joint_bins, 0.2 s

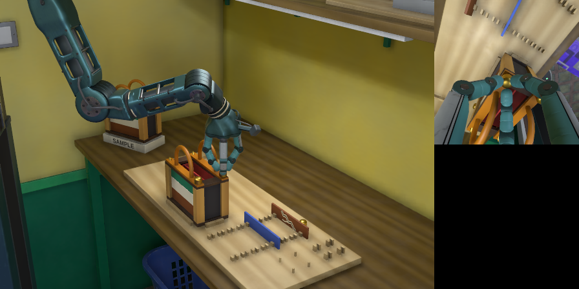R joints 17 14 95 25 -78 140, 500 -81 174, -1 0 -100, -91 -41 1, 13, tips 0 -15 153, 13 8 153, -13 8 152. Torso joints 823. Base. Camera 332 -1420 813, 10 91 -39, 99 -12 -1

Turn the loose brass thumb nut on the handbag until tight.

136 143 108 164 85 52 23 128 128 128 128 128 128 128 128 128 128 128 128 128
